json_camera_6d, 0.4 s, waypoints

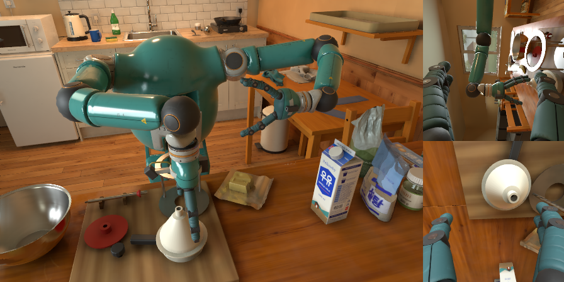R -49 155 627, 3 87 50, -23 -48 85, 126, tips 0 -75 146, 12 74 147, -12 74 147. L 94 -88 748, -98 13 -18, 3 87 49, 126, tips 0 75 145, 12 -74 147, -12 -74 147. Base. Camera 609, -3 -86 -50
{"right": {"position": [-0.049, 0.155, 0.627], "rotation": [-0.973, 0.139, -0.183, -0.228, -0.481, 0.847], "gripper": 0.126, "thumb": [0.000, -0.075, 0.146], "index": [0.012, 0.074, 0.147], "middle": [-0.012, 0.074, 0.147]}, "left": {"position": [0.094, -0.088, 0.748], "rotation": [-0.219, -0.472, 0.854, 0.029, 0.872, 0.489], "gripper": 0.126, "thumb": [0.000, 0.075, 0.145], "index": [0.012, -0.074, 0.147], "middle": [-0.012, -0.074, 0.147]}, "base": [0.000, 0.000, 0.000]}

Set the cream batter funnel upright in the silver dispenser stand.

{"right": {"position": [-0.081, 0.142, 0.652], "rotation": [-0.793, 0.329, -0.514, -0.609, -0.381, 0.696], "gripper": 0.126, "thumb": [0.000, -0.075, 0.146], "index": [0.012, 0.074, 0.147], "middle": [-0.012, 0.074, 0.147]}, "left": {"position": [0.094, -0.088, 0.749], "rotation": [-0.219, -0.471, 0.854, 0.029, 0.872, 0.489], "gripper": 0.126, "thumb": [0.000, 0.075, 0.145], "index": [0.012, -0.074, 0.147], "middle": [-0.012, -0.074, 0.147]}, "base": [0.000, 0.000, 0.000]}
